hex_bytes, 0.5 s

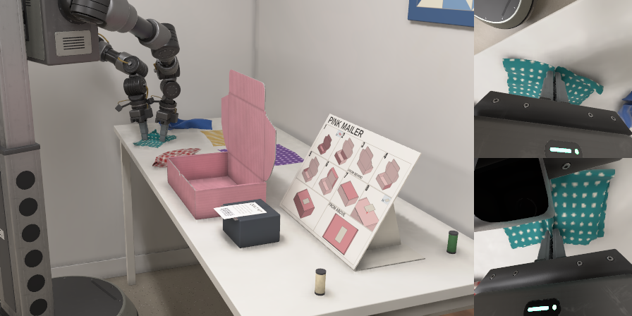R -293 617 2308, -17 98 4, 25 0 97, 3. L -366 617 2328, 17 99 -4, 26 0 96, 3. Base. Camera 1412, 0 29 96, 100 -1 0

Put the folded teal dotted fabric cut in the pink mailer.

8057FD6F57F6804816FFF7B37F1702800800800FFF800800800
